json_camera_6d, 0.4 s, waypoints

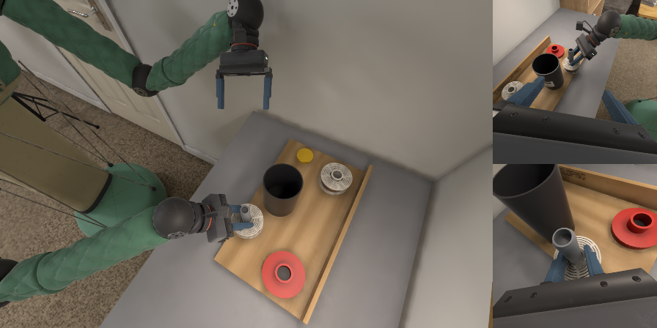R 0 148 641, 75 15 64, 24 84 -48, 34. L -9 -150 587, -3 98 18, -94 -9 32, 110. Camera 719, -6 -48 -88
{"right": {"position": [0.000, 0.148, 0.641], "rotation": [0.610, -0.518, -0.600, 0.242, 0.842, -0.482], "gripper": 0.034}, "left": {"position": [-0.009, -0.150, 0.587], "rotation": [-0.326, 0.157, -0.932, -0.945, -0.085, 0.316], "gripper": 0.110}}

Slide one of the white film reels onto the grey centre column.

{"right": {"position": [0.000, 0.148, 0.642], "rotation": [0.610, -0.518, -0.599, 0.241, 0.842, -0.483], "gripper": 0.058}, "left": {"position": [-0.009, -0.150, 0.587], "rotation": [-0.326, 0.156, -0.932, -0.945, -0.085, 0.316], "gripper": 0.110}}
